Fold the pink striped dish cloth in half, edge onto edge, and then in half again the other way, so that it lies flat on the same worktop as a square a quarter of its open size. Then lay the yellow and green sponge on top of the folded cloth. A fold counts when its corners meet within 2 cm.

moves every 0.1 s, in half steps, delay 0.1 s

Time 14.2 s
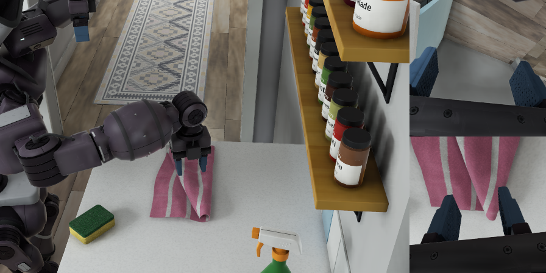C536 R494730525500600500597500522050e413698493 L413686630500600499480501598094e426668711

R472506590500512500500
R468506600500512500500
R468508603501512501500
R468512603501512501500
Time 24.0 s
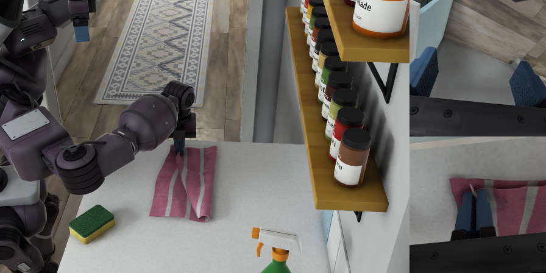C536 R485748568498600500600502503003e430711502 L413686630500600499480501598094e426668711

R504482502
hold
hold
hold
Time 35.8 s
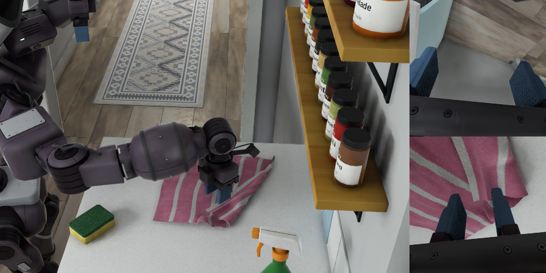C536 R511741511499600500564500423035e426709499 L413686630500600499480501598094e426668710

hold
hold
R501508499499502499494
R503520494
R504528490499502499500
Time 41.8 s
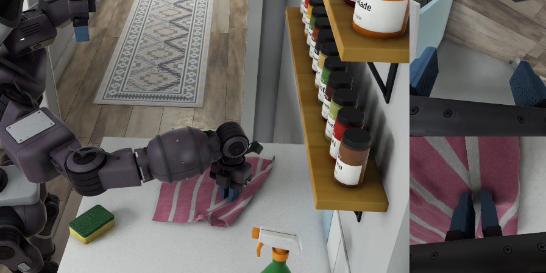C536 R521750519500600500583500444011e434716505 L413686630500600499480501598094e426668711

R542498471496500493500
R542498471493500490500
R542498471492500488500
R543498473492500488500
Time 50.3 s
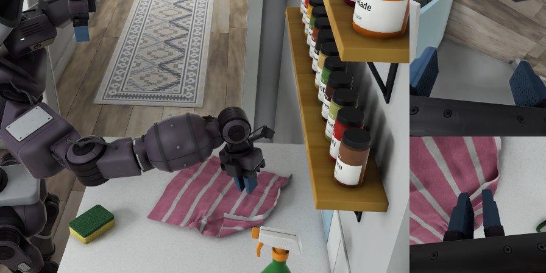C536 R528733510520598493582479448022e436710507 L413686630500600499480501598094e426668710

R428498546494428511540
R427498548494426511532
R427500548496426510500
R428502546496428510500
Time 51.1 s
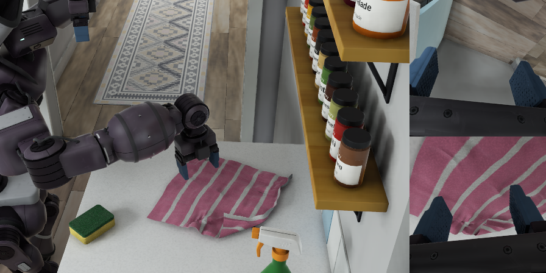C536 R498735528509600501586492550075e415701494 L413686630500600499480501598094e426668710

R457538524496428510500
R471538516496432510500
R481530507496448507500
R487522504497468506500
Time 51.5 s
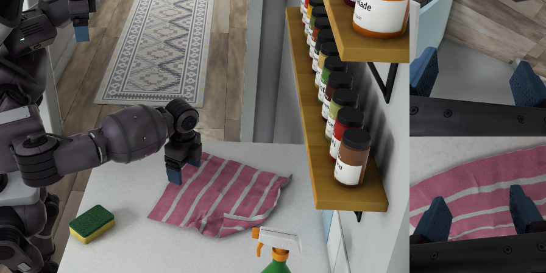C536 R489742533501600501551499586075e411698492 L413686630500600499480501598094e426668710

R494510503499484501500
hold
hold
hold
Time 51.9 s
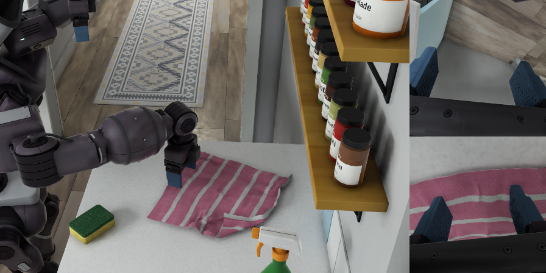C536 R488744533500600500541500591075e411698492 L413686630500600499480501598094e426668710

R500508500
R500520500
R501528499
R501526499501500501500
R500520500
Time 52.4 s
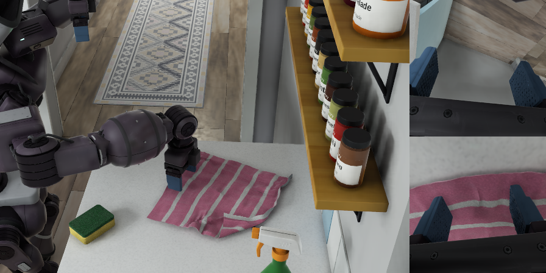C536 R488748533500600500542500591075e411699492 L413686630500600499480501598094e426668710

R500516500
hold
R500504500
hold
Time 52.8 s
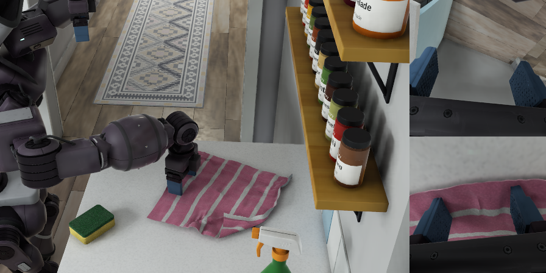C536 R488751533500600500542500591075e411699492 L413686630500600499480501598094e426668710

R500502500
R496504501
R486504505
R471504511
R460504516
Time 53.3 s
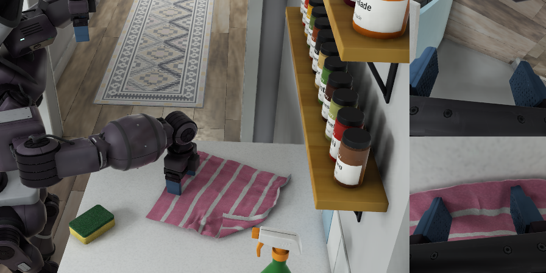C536 R487751534500600500542500591075e410698492 L413686630500600499480501598094e426668710

R454504519
R450504520
R449504519
R451504519
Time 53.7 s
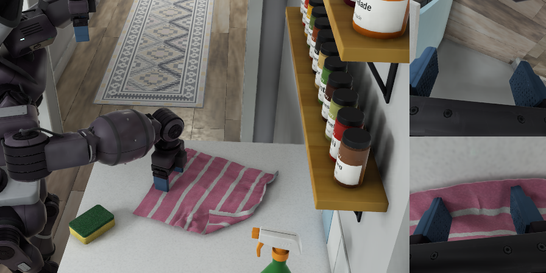C536 R478751537500600500541500591075e404693491 L413686630500600499480501598094e426668710

R460504516
R470504512
R480504508
hold
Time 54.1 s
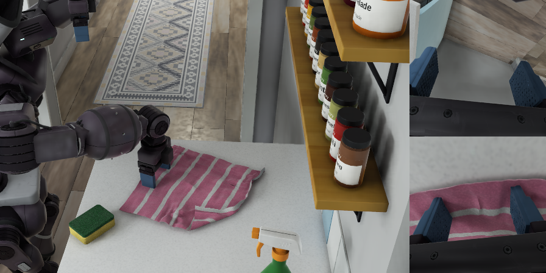C536 R470751540500600500541500591075e399688491 L413686630500600499480501598094e426668710

hold
hold
hold
R500488500
R500474497500504500500
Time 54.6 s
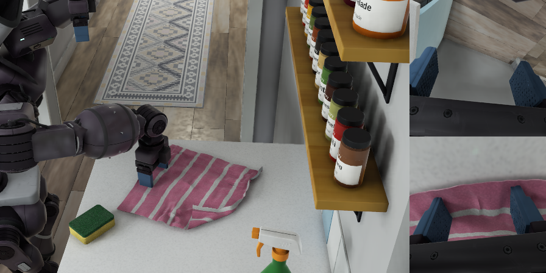C536 R469751541500600500541500591075e399687491 L413686630500600499480501598094e426668710

R504458493500516500500
R512448486500530500500
R525450471500554500500
R536460460500576500500
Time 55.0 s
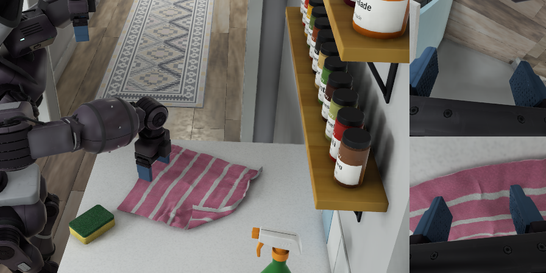C536 R470743539500600500552500586075e397686491 L412686630500600499480501598094e426668710

R544476453500588500500
R545486449500590500500
R548492446500592500500
R548494446501592499500
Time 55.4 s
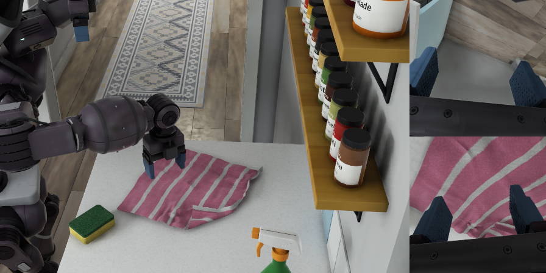C536 R478737529499600500592501540075e400687491 L413686630500600499480501598094e426668710

R548496446501592499500
R548496446500590500500
R548496446500590500500
R548496446499592499500
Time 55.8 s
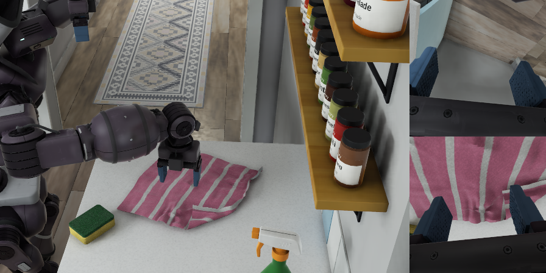C536 R489736518499600501596501473075e405692492 L413686630500600499480501598094e426668710

R546498447499592499500
R544504450500592500500
R536514460500590500500e530526508 Le501500501
R528522471499584499500
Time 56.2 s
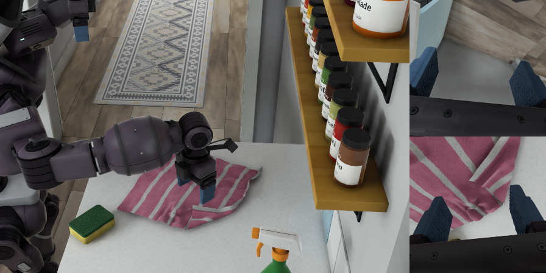C536 R498736506499600501557501418075e413701493 L413686630500600499480501598094e426668710

R515520483499564499500
R504522493500542500500
R501516499500522500500
hold
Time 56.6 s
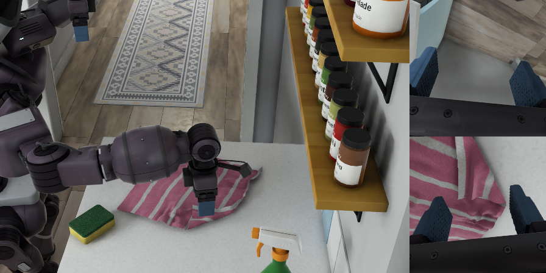C536 R502740502499600500512500401075e416704494 L413686630500600499480501598094e426668710

hold
R500498500
R501502501500500500460
R498512504501506499460
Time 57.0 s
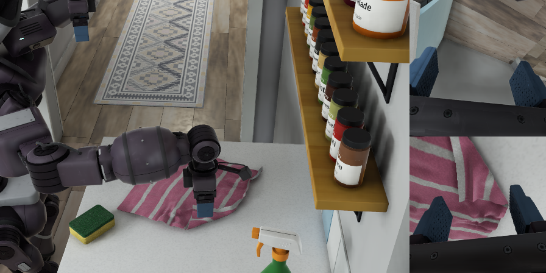C536 R502741502499600500509500400075e416704494 L413686630500600499480501598094e426668710

R496520507503514500460
R494522506503518500460
R496522507504518499467
R494520508504518499500
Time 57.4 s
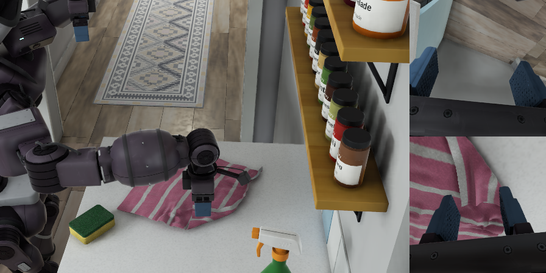C536 R501744503500600502500502400045e415703493 L413686630500600499480501598094e426668710

R494516508503516500500
R496514507503512500500
R498516504503508500500
R500514500
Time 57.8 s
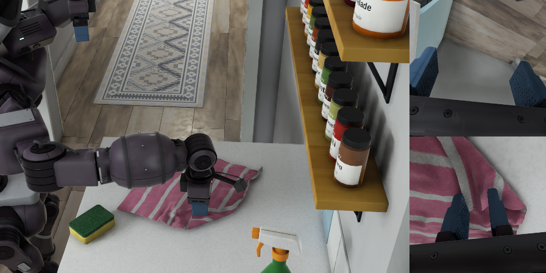C536 R500748505501600504488504401026e413702493 L413686630500600499480501598094e426668710

R500510500500502500500
R500506500
R500504500
R500504500
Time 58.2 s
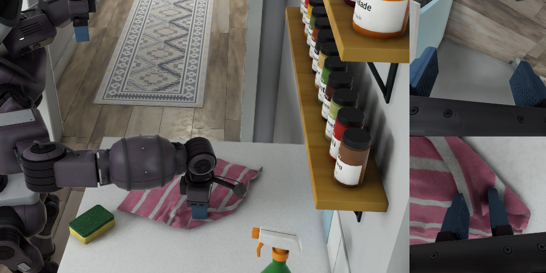C536 R500750505501600504486504401026e413702492 L413686630500600499480501598094e426668710

R500504500
R501504501
R500504500500500500490
R500504497
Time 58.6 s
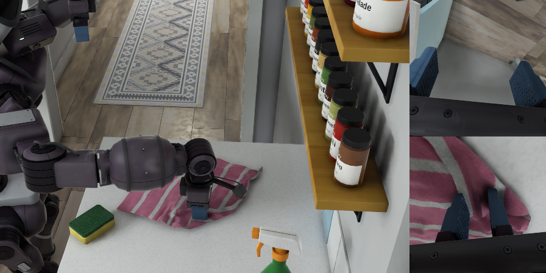C536 R500751505501600504486504401026e413703492 L413686630500600499480501598094e426668710

R499504493500500500490
R497504491
R497504491500500500491
R500504492500500500492
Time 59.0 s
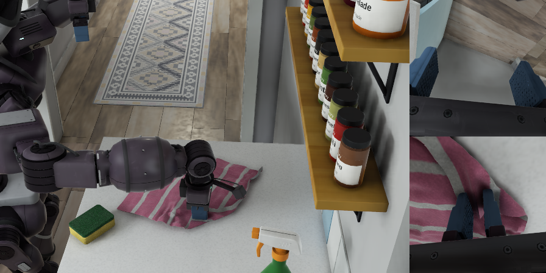C536 R500752504501600504486504401016e413702492 L413686630500600499480501598094e426668710

R500504492500500500495
R500504492
hold
R500504497
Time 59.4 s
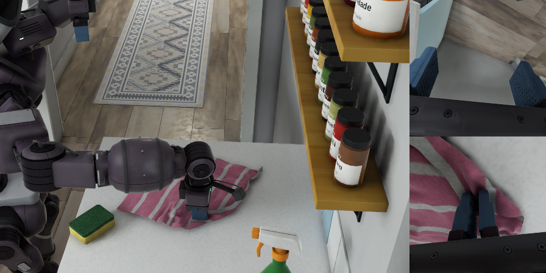C536 R500752502501600504486504401007e412702492 L413686630500600499480501598094e426668710

hold
hold
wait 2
R501492499500494500500
R502482496500486500500
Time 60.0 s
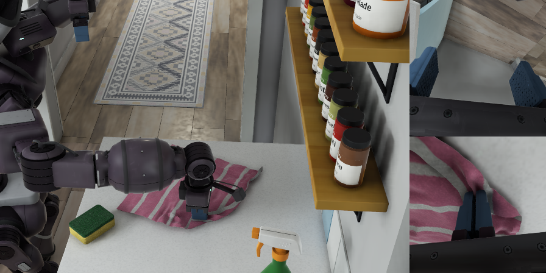C536 R500752502501600504486504401002e412702492 L413686630500600499480501598094e426668710

R504470493499468499500
R504462490499452499500
R507464485497444500500
R513468479497440500500
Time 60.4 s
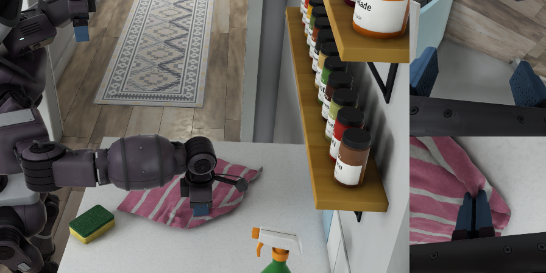C536 R500746501500600504508504400002e413702493 L412686630500600499480501598094e426668710

R518476475496438498500
R519482471496438498500
R519492468496440498500
R522504468497440500500
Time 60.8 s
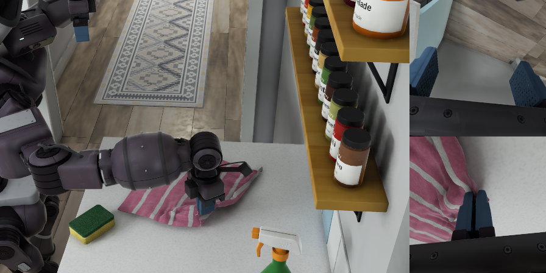C536 R504740496500600502551502414002e417706494 L413686630500600499480501598094e426668710

R520514469497438500500
R518522475496440498500
R512522483497452497500
R506518489499466499500
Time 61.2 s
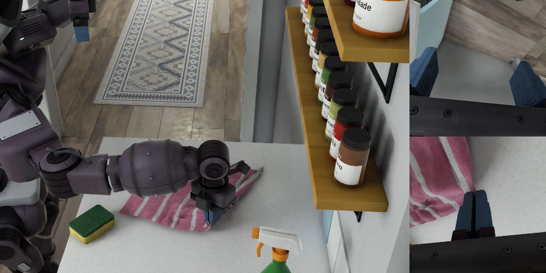C536 R508743489500600501583501444002e422710497 L413686630500600499480501598094e426668710

R503510494500480500500
hold
hold
R500500500
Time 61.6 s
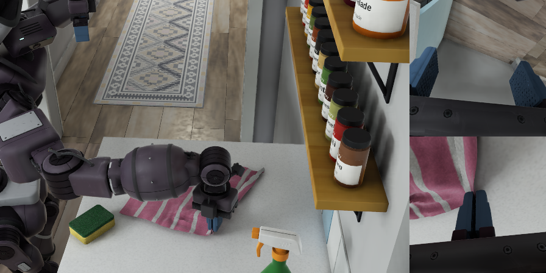C536 R509745488500600501591500459002e423711497 L413686630500600499480501598094e426668710

R501502499499500501500
R503508497501500507500
R503516494505500514500
R503520494508500520500
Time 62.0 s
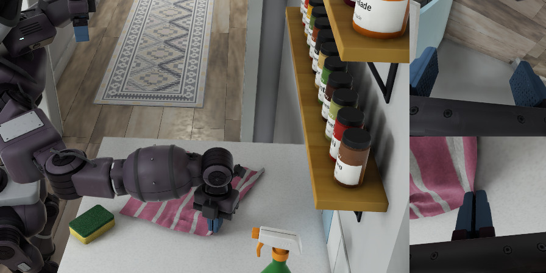C536 R509746488497600502591504459002e424712498 L413686630500600499480501598094e426668710

R503520497511502523500
R501516499509502521500
R499512499505500517540
R500504500499500501540
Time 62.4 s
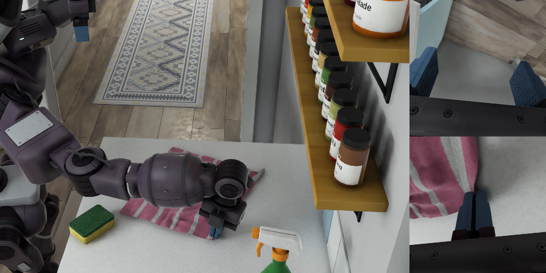C536 R510750487481598509589521459002e434716505 L413686630500600499480501598094e426668710

R500500500493500484540
R497498500489500477540
R499500501489500477535
R500502503492500483500
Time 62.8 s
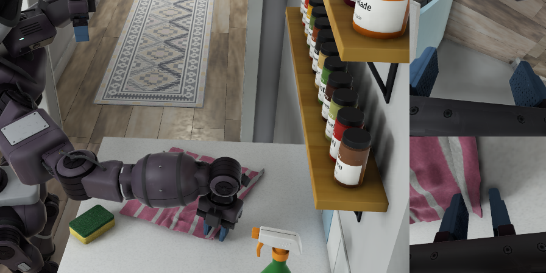C536 R509750487491600503590509458036e429715501 L412686630500600499480501598094e426668710

R504502502495500486500
R516502496
R529500489
R538502488
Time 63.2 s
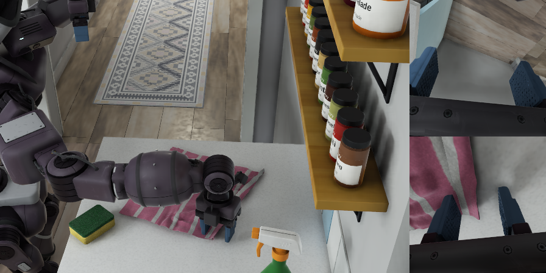C536 R511750486500600500591500458050e425714498 L412686630500600499480501598094e426668710

R541502485
R541500485
R539496485
R531490489
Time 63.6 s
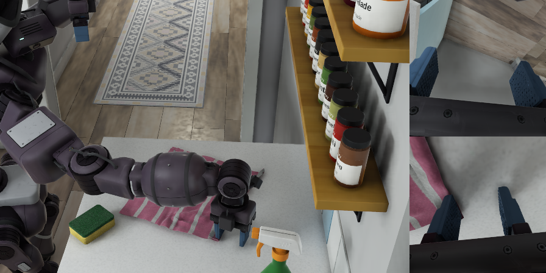C536 R520751484500600500591501458050e436717507 L413686630500600499480501598094e426668710

R521478493
R509466497
R499460501
R494462500
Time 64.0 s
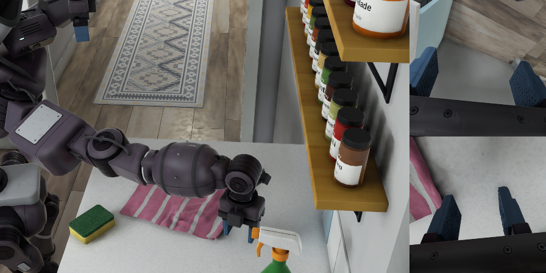C536 R524745483500600500591500458050e445712518 L413686630500600499480501598094e426668710

R494468500
R499480501
L500500500
hold
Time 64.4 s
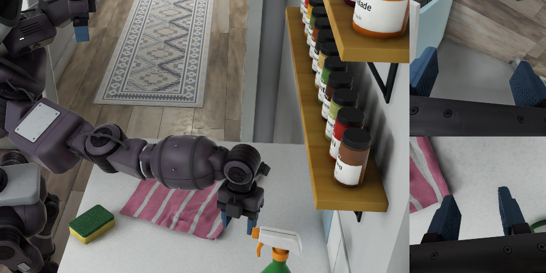C536 R523739483500600500591500458050e445709518 L413686630500600499480501598094e426668710

hold
R487500510500500500464
R474498519499502499500
R461498523
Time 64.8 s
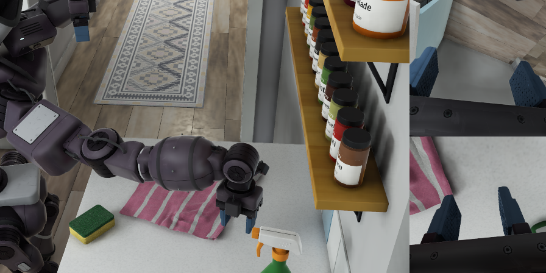C536 R521740484500600499591500458050e443710515 L413686630500600499480501598094e426668710

R454498533500502497500
R447500540501504499500
R442502541501504499500
R445510538501504499500
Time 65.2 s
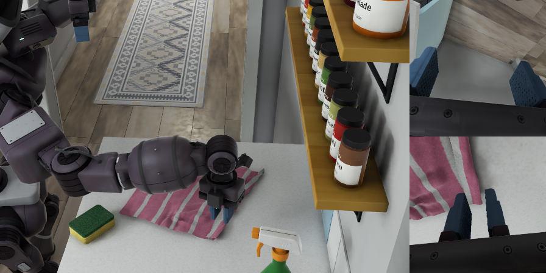C536 R511740491501600498590498455015e428711500 L413686630500600499480501598094e426668711

R458530532501504499500
R473542521501504499500
R488542508
R497526503
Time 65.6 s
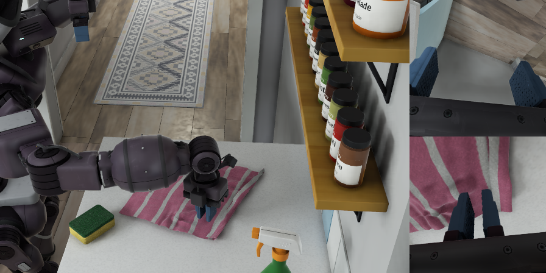C536 R504746496503600498588497453014e416705493 L413686630500600499480501598094e426668710

R501512501500502500500
R500502500
hold
hold
R500502500
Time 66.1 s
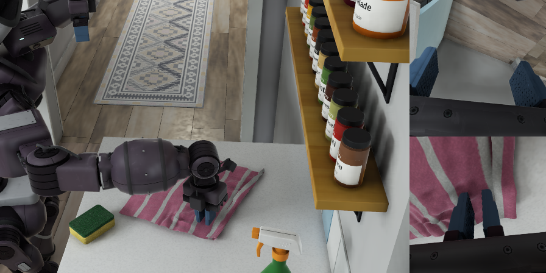C536 R503748496503600498588497452014e415705493 L413686630500600499480501598094e426668710

R500510500
R500514500
R500514500
R500510500
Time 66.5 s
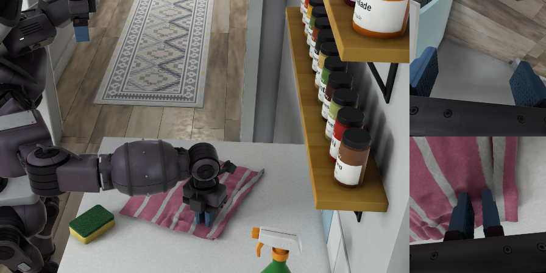C536 R503750496503600498588497452014e415705493 L413686630500600499480501598094e426668710

R500508500
R500506500
R501506501
hold
